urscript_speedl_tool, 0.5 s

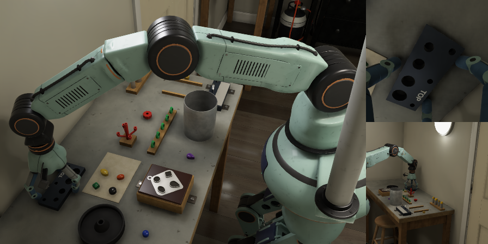R -330 769 555, 1 100 0, -95 1 31, 93, tips 0 -52 146, 48 28 146, -48 27 146. Base. Camera 783, 1 69 72, 100 -1 0

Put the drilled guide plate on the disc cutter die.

speedl(in_tool([0.000, 0.000, 0.000, 0.00, 0.00, 0.00]), a=5)
rq_move(106)
set_thumb([0.000, -0.010, 0.000])
set_index([-0.014, -0.008, 0.000])
set_middle([0.012, -0.007, 0.000])
set_base([0.000, 0.000, 0.000])
